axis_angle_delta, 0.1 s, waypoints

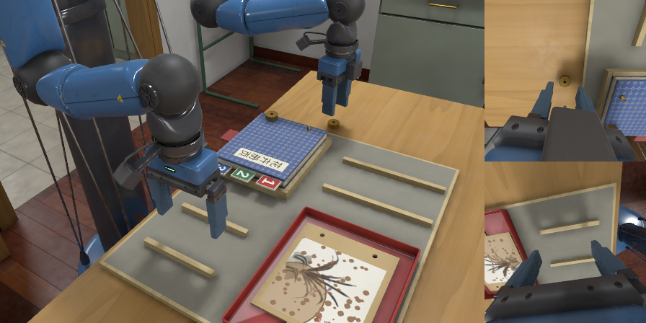R 399 -241 92, 1 0 -100, -100 -2 -1, 93. L 436 238 61, 0 0 -100, -18 -98 0, 44. Base. Camera 747 -600 558, -45 66 -60, 84 54 -4

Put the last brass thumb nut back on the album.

right position: -0.1 0.1 0.0; rotation: -0.15 0.80 -0.58 0.7
left position: 0.0 0.1 -1.7; rotation: 0.00 0.00 1.00 12.5
base: 0.0 0.0 0.0
